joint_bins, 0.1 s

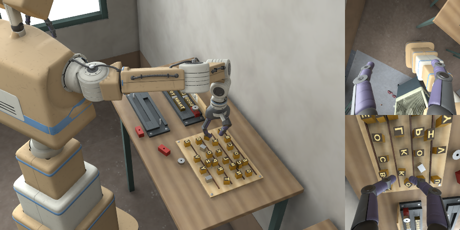R joints 98 60 -125 74 -63 11 -29, 374 -530 60, -1 0 -100, -71 70 1, 28, tips 0 -23 146, 0 22 146. L joints 136 40 -123 117 -74 29 -109, 346 297 276, 0 0 -100, 0 -100 0, 126, tips 0 75 146, 0 -74 147. Torso joints 544. Base. Camera -711 -996 1239, 63 38 -68, 52 -85 0

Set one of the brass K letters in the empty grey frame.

125 127 128 126 130 128 128 58 128 128 128 128 128 128 128 128 128 128 128 128 128 255 128 128 128 128 128 128 128 128 128 128
